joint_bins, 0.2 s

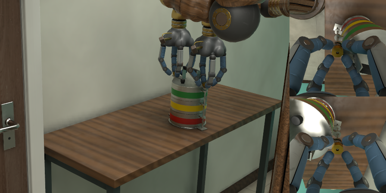R joints 56 82 -91 120 82 -94 108, 585 -235 194, 0 0 -100, 72 -69 1, 33, tips 0 -26 179, 27 0 179, 0 26 179, -26 0 179. L joints -2 103 -106 113 95 -70 -19, 414 -192 195, 1 0 -100, 67 74 0, 32, tips 0 26 179, 26 0 179, 0 -26 179, -26 0 178. Torso joints 410. Camera -506 1327 711, 59 -74 -32, -77 -63 4

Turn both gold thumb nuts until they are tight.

128 128 128 128 128 128 126 31 128 129 128 128 128 128 128 127 128 128 128 127 128 128 128 128 128 128 130 29 128 128 128 129 128 128 128 127 128 127 128 128 128
